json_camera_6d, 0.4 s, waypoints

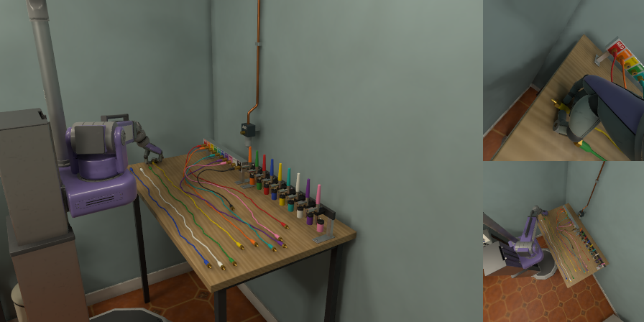R -457 19 1995, -10 94 32, 86 -8 50, 2, tips 17 32 104, 18 62 104, 6 36 87, -9 31 79, -18 32 70. Base. Camera 742, 0 -93 -36
{"arm": {"position": [-0.457, 0.019, 1.995], "rotation": [-0.495, -0.325, 0.805, 0.863, -0.081, 0.498], "gripper": 0.002, "thumb": [0.017, 0.032, 0.104], "index": [0.018, 0.062, 0.104], "middle": [0.006, 0.036, 0.087], "ring": [-0.009, 0.031, 0.079], "little": [-0.018, 0.032, 0.070]}, "base": [0.000, 0.000, 0.000]}

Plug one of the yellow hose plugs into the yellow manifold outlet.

{"arm": {"position": [-0.459, 0.022, 1.998], "rotation": [-0.502, -0.317, 0.804, 0.860, -0.084, 0.504], "gripper": 0.000, "thumb": [0.018, 0.032, 0.104], "index": [0.018, 0.061, 0.105], "middle": [0.006, 0.036, 0.087], "ring": [-0.009, 0.032, 0.077], "little": [-0.017, 0.033, 0.071]}, "base": [0.000, 0.000, 0.000]}
